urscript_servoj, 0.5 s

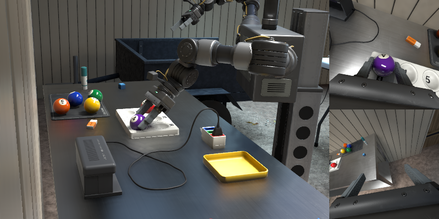R joints 26 123 2 140 -34 12 -33, 413 -352 232, 71 34 -61, 30 -94 -17, 110. L joints 123 69 -120 114 -66 -28 -30, 571 518 37, 65 25 -72, 36 -93 0, 57. Torso joints 558. Base. Camera 530 1714 470, -3 -95 -31, -100 2 3
servoj([0.4483, 2.1436, 0.0404, 2.4391, -0.6003, 0.2169, -0.5835]) # right
rq_move(0) # right
servoj([2.1454, 1.2090, -2.0965, 1.9868, -1.1432, -0.4973, -0.5259]) # left
rq_move(123) # left
set_torso([0.558])
set_base([0.000, 0.000, 0.0000])

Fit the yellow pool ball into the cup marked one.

servoj([0.4512, 2.1425, 0.0385, 2.4393, -0.6012, 0.2177, -0.5843]) # right
servoj([2.1749, 1.2056, -2.0827, 2.0027, -1.1885, -0.4766, -0.5006]) # left
rq_move(79) # left
set_base([0.000, 0.000, -0.0001])
